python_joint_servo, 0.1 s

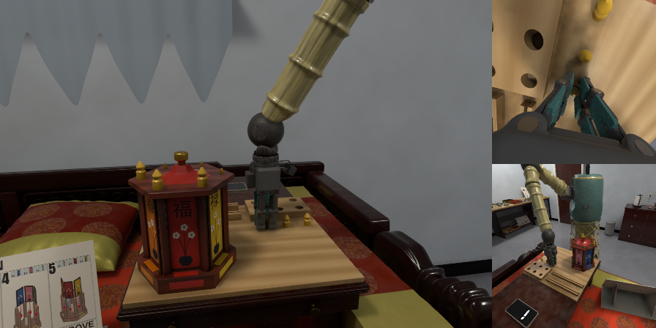R joints 120 19 16 99 -48 -32 -32, 757 -243 260, 0 0 -100, -92 40 0, 14. Torso joints 666. Base. Camera 166 191 599, 82 -52 -25, -54 -84 -1
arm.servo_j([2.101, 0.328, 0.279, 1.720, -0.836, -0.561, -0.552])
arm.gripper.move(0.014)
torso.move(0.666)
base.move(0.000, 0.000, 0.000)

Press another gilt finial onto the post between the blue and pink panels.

arm.gripper.move(0.009)
